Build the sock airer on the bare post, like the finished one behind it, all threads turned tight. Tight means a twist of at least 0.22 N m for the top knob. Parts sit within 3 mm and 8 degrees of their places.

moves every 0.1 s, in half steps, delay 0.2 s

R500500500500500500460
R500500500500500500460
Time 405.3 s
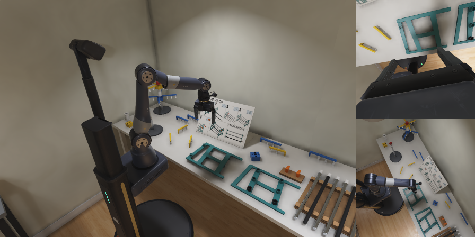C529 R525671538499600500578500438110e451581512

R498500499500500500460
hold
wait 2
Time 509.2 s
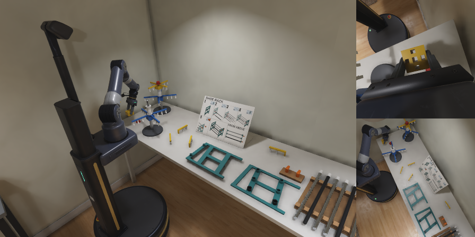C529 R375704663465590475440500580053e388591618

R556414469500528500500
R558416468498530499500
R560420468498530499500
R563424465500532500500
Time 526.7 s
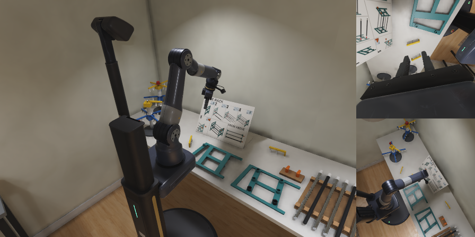C529 R535663565474597505480500402034e504565504

B502460500
B502467500
B501473500
B500481500
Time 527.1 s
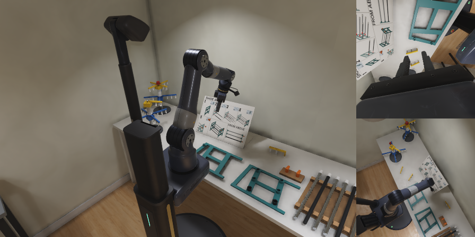C529 R550663554474597505480500402034e518565493

B500489500
hold
hold
hold
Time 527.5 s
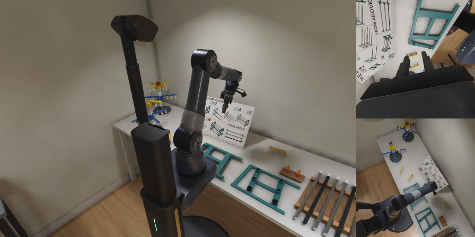C529 R556663549474597505480500402034e523565490

hold
hold
R515508495500488500500
R533520491500472500500
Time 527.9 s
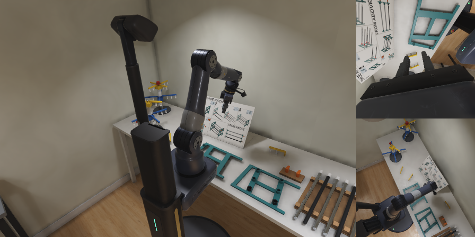C529 R556663549474597505480500402034e523565490

R553534487500452500500
R572542483500436500500
R583548481500428500500
R586552480501426498500
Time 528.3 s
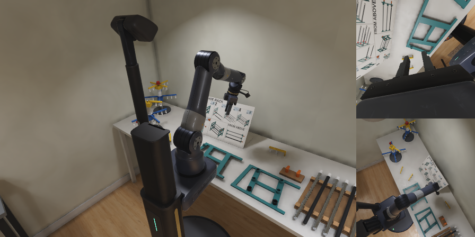C529 R564668547474597498507500400034e532571496

R588554480501424498500
R586550480501426498500
R588552480501424498500
R588550480499424497500
